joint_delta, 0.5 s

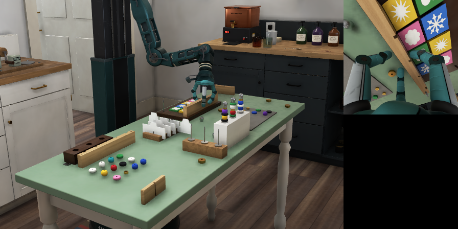R joints -16 10 95 -36 -94 -115, 448 63 55, -7 0 -100, -56 83 4, 48, tips 0 -32 152, 28 16 153, -28 16 152. Torso joints 768. Base. Camera 1609 -1639 644, -60 74 -30, 78 62 -2

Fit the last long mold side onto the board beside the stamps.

R501517584492419439501t500499500i499500500m499501500 B500500500
